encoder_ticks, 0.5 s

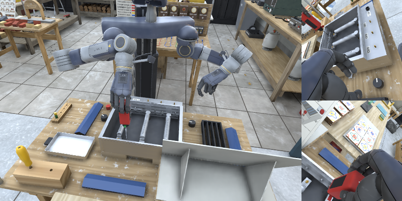R joints 43 101 -66 98 70 -99 63, 519 -190 283, -2 -2 -100, 97 -22 -2, 36, tips 17 21 124, 21 72 126, 3 72 125, -12 72 121, -28 68 109. L joints 62 78 -58 97 113 -100 -48, 399 222 223, 0 0 -100, 0 100 0, 35, tips 15 -22 124, 24 -72 125, 6 -72 125, -10 -40 66, -21 -39 59. Torso joints 517. Base. Camera 1106 -228 761, -77 18 -61, 20 98 4
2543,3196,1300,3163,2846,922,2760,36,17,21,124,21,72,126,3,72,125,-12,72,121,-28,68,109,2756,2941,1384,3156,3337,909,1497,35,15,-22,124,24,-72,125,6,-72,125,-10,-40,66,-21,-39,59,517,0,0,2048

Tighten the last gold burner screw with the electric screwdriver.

2603,3193,1307,3195,2841,892,2799,21,16,58,110,20,50,119,4,59,121,-13,68,120,-28,68,109,2756,2941,1383,3156,3336,909,1497,35,15,-23,124,24,-72,125,6,-72,125,-10,-40,66,-21,-39,59,518,0,0,2048
